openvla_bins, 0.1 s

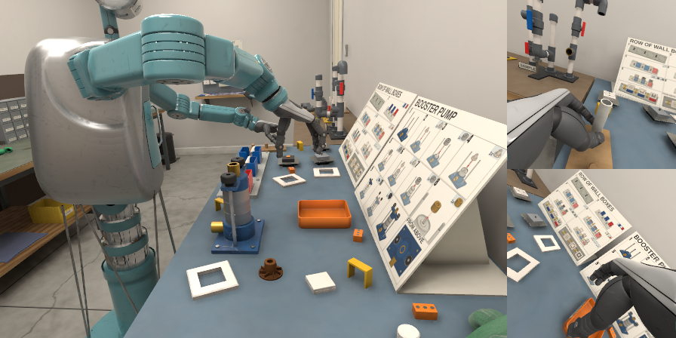R 116 -48 844, 7 95 31, 97 -14 19, 85, tips 15 -3 124, 21 97 125, 4 96 125. L 111 -120 1435, 37 76 -54, -92 19 -36, 8, tips 15 -30 125, 15 -63 126, 6 -44 75. Base. Camera 382, -7 -95 -31

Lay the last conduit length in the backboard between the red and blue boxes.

128 128 128 128 128 128 226 128 128 128 128 128 128 128 128 128 128 128 128 128 128 128 0 129 126 127 128 130 127 128 128 127 128 128 128
